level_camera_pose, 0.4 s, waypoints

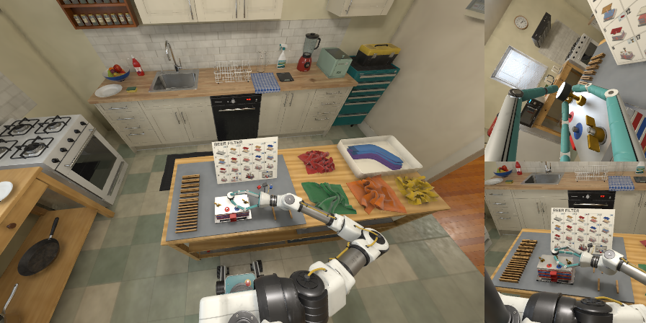R -55 829 389, -99 7 15, 7 100 0, 34, tips 0 -24 200, 20 12 199, -20 12 199. Base. Camera 1001, 0 80 61, 100 0 0
R486707347401507515507600500034t500500500i500500500m500500500 B500500500

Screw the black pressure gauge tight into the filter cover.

R493707346401507515507600500034
